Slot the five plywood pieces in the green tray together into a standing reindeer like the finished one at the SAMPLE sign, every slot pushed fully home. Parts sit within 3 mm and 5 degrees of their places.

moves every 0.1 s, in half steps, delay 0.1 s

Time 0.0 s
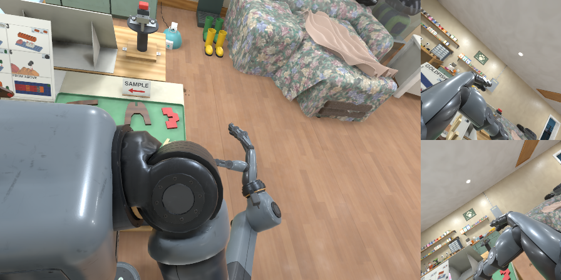C550 R544649362416510553546462580096t517487622i529606624m506607625r482607621e532632246 L373638393584498553550539423096t517513622i529394624m506393625r482393621e362642264

hold
R500494500 L500496500
R500482500e500482500 L500482500e500482500
R500466500e500464500 L500466500e500464500
R500454500e500456500 L500452500e500454500
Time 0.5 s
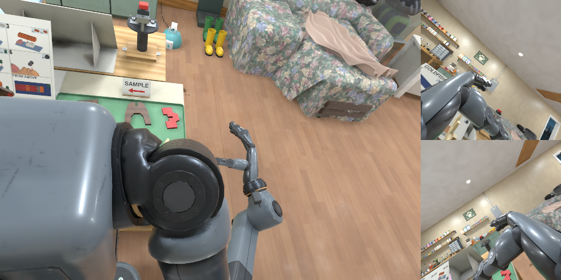C550 R544644362416510553546462580096t517487622i529606624m506607625r482607621e532628246 L373634393584498553550539423096t517513622i529394624m506393625r482393621e361638264

R500448500e501454498 L500448500e498456499
R500450500e501456498 L500450500e498456499
R500458500e500458500 L500458500e500458500
R500460500e500460500 L500460500e500458500
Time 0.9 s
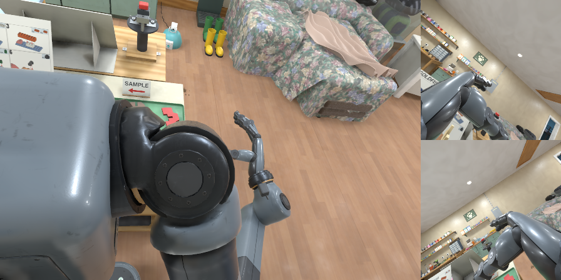C550 R544634362416510553546462580096t517487622i529606624m506607625r482607621e532618246 L373623393584498553550539423096t517513622i529394624m506393625r482393621e361629263

R500464500e498460501 L500464500e502460499
R500476500e497466505 L500476500e504466501
hold
hold
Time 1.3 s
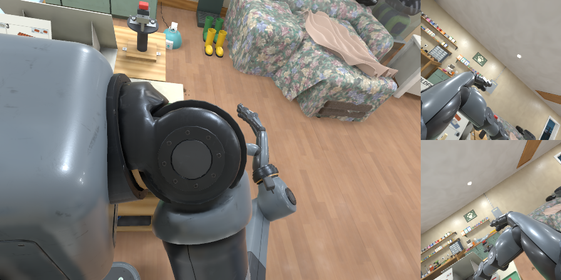C550 R544629362416510553546462580096t517487622i529606623m506607625r482607621e532612246 L373618393584498553550539423096t517513622i529394623m506393625r482393621e362622264

L500500500
hold
hold
B500500498
B501500491
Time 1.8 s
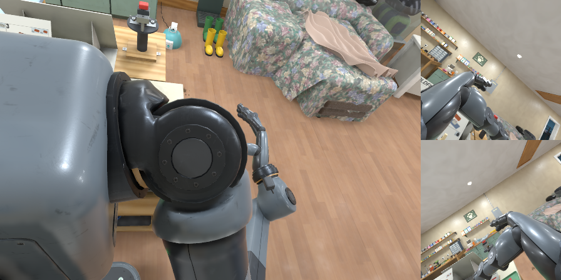C550 R544629362416510553546462580096t517487622i529606624m506607625r482607621e532612246 L373618393585498553550539423096t517513622i529394623m506393625r482393621e361622264

B504500478
R502500499 L502500501 B506500464
L504500505 B507500452
B508500443
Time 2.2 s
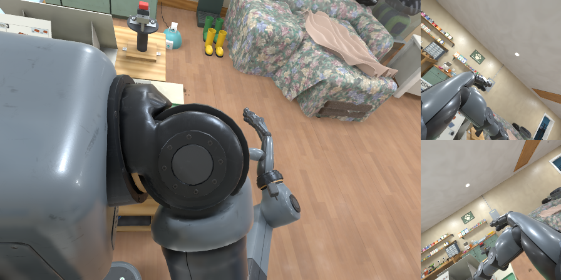C550 R552629355421510561553462576096t517487622i529606623m506607625r482607621e529612241 L385618402589498545542539418096t517513622i529394623m506393625r482393621e361622275

R502500499 B510499435
R501500498 L502500499 B511499428
B512499424
L502500501 B512499423
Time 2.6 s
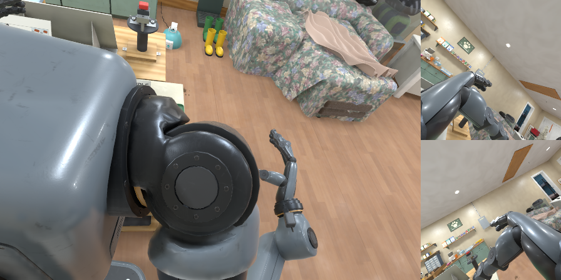C550 R566629340433510574566462565096t517487622i529606623m506607625r482607621e522612231 L411618417596498528527539412096t517513622i529394623m506393625r482393621e365622299

B512499425
B512499428
B511499432
B509499439
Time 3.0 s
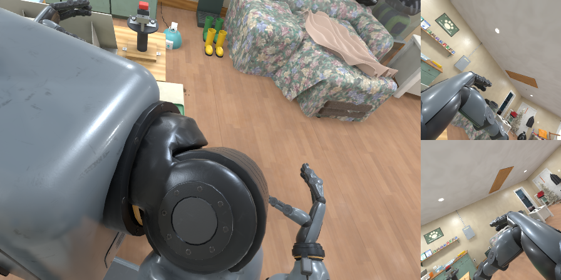C550 R579629319451510587579462548096t517487622i529606623m506607625r482607621e512612222 L445618428600498506507539408096t517513622i529394624m506393625r482393621e373622323

L498500499 B508499449
B506500461
R498498501 L496500499 B504500472
B503500485
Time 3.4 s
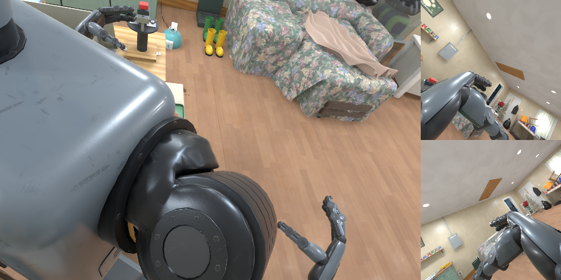C550 R585629303465510593585462536096t517487622i529606623m506607625r482607621e505612218 L468618431600498492493539408096t517513622i529394623m506393625r482393621e381622336

R499498502 L496498499
R499500502
hold
hold
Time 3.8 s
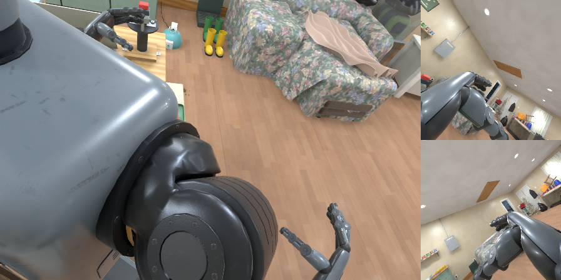C550 R585629302466510594586462535096t517487622i529606623m506607625r482607621e505612218 L470618431599498490492539408096t517513622i529394623m506393625r482393621e381622337

hold
hold
R500502500 L500502500
R500510500e500510500 L500510500e500510500
R500520500e500522500 L500522500e500522500
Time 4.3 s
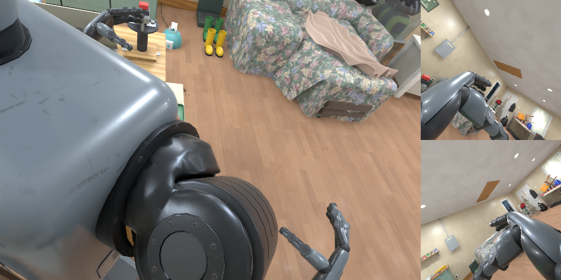C550 R585629302466510594586462535096t517487622i529606623m506607625r482607621e505613218 L470618431599498490492539408096t517513622i529394623m506393625r482393621e381623337

R500532500e500534500 L500532500e500534500
R500542500e500540500 L500542500e500540500
R500550500e501544502 L500550500e502544499
R500550500e501544502 L500548500e502544499
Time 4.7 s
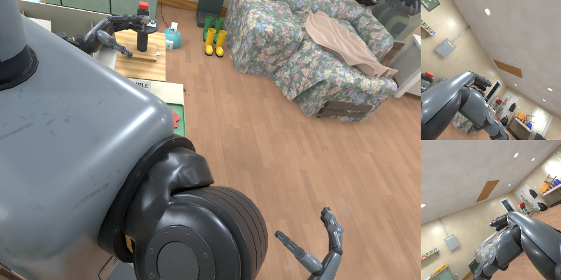C550 R585637302466510594586462535096t517487622i529606623m506607625r482607621e505621218 L470626431599498490492539408096t517513622i529394623m506393625r482393621e381631337

R500548500e501544502 L500546500e502542499
R500540500e500540500 L500540500e500540500
R500538500e500540500 L500540500e500540500
R500540500e500540500 L500540500e500540500
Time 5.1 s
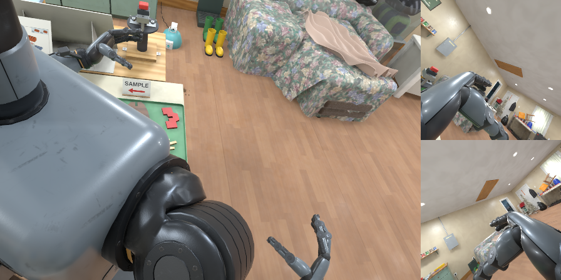C550 R585647302466510594586462535096t517487622i529606623m506607625r482607621e505630219 L470636431599498490492539408096t517513622i529394623m506393625r482393621e382640337

R500538500e500540500 L500538500e500540500
R500538500e499540498 L500538500e500540500
R500540500e499540498 L500540500e498540501
R500542500e500542500 L500542500e498542501
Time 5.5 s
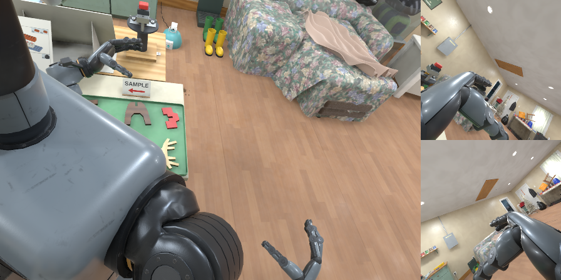C550 R585656302466510594586462535096t517487622i529606624m506607625r482607621e505639219 L470645431599498490492539408096t517513622i529394623m506393625r482393621e382649337

R500542500e500542500 L500542500e500542500
R500540500e500540500 L500540500e500542500
R500540500e500540500 L500540500e500542500
R500540500e500540500 L500540500e500540500
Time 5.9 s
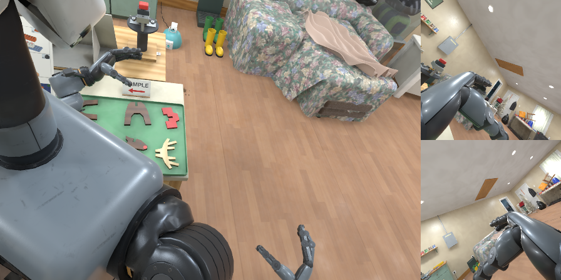C550 R585665302466510594586462535096t517487622i529606623m506607625r482607621e505648219 L470654431599498490492539408096t517513622i529394623m506393625r482393621e382658337

R500540500e500540500 L500540500e500540500
R500534500e499538498 L500534500e498540501
R500524500e499534496 L500524500e496534499
Re499518496 Le496518499
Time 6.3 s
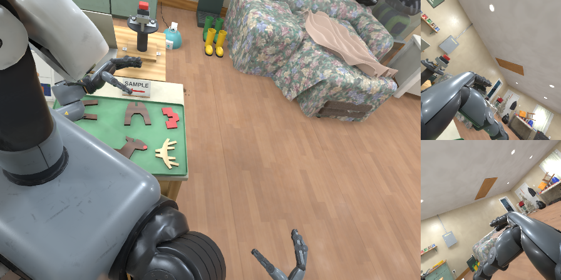C550 R585673302466510594586462535096t517487622i529606623m506607625r482607621e505656218 L470662431599498490492539408096t517513622i529394623m506393625r482393621e381667337

R500502500
hold
hold
L500502500
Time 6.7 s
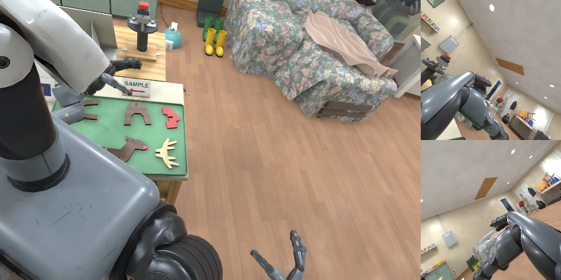C550 R585674302466510594586462535096t517487622i529606624m506607625r482607621e505657218 L470663431599498490492539408096t517513622i529394623m506393625r482393621e381667337

L500502500
Lm500502500
Lm500519498r501513502
Lm500547484r504545493
Li500501500m500556461r505560469
Lm500538456r503546451
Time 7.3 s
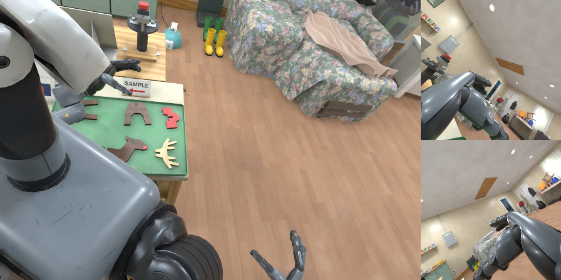C550 R585674302466510594586462535096t517487622i529606623m506607625r482607621e505657218 L470663431599498490492539408083t517513622i529394624m506431615r485427619e381667337

Lm500514469r501520457
hold
Lm500501496r500501492
Lr500500497
